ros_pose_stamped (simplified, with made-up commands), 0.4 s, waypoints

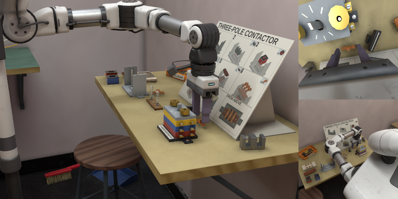R 562 -476 32, 0 -1 -100, 36 93 -1, 52. Base. Camera -184 -1173 424, 59 74 -32, 78 -63 0
pose: {position: {x: 0.5615, y: -0.4760, z: 0.0321}, orientation: {x: 0.184, y: 0.983, z: -0.003, w: 0.000}}
gripper: {position: 0.0519}
base: {forward: 0.0000, left: 0.0000, turn_left: 0.000}

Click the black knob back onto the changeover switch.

pose: {position: {x: 0.5627, y: -0.4725, z: 0.0772}, orientation: {x: -0.112, y: 0.993, z: -0.031, w: 0.025}}
gripper: {position: 0.0439}
